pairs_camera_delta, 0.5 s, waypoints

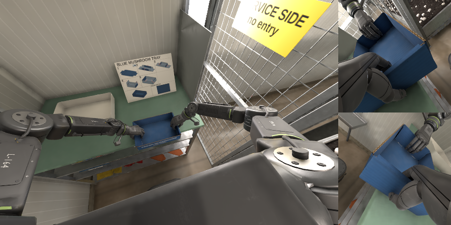R 54 102 762, -1 58 81, -98 16 -12, 3, tips 13 37 100, 19 52 104, 4 54 103, -10 55 101, -22 56 92. L -196 160 725, 0 58 81, -95 26 -19, 26, tips 12 -17 104, 18 -55 107, 3 -56 105, -11 -60 102, -23 -52 92. Base. Camera 701, 0 -58 -81

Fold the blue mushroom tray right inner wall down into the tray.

R: position x=+2 y=+2 z=+4 rotation rx=+0.1 ry=+0.5 rz=+0.1 grip=-3 thumb thumb_x=+5 thumb_y=+25 thumb_z=-14 index index_x=-3 index_y=-21 index_z=-11 middle middle_x=+0 middle_y=-8 middle_z=-4 ring ring_x=+0 ring_y=-6 ring_z=-2 little little_x=-1 little_y=-1 little_z=+0 | L: position x=-8 y=+2 z=+1 rotation rx=-0.1 ry=-0.2 rz=+0.0 grip=-18 thumb thumb_x=+1 thumb_y=-8 thumb_z=-2 index index_x=-1 index_y=+13 index_z=-4 middle middle_x=+0 middle_y=+3 middle_z=-1 ring ring_x=+0 ring_y=+1 ring_z=+0 little little_x=+0 little_y=+2 little_z=+0 | base forward=+0 left=+0 turn_left=+0.0
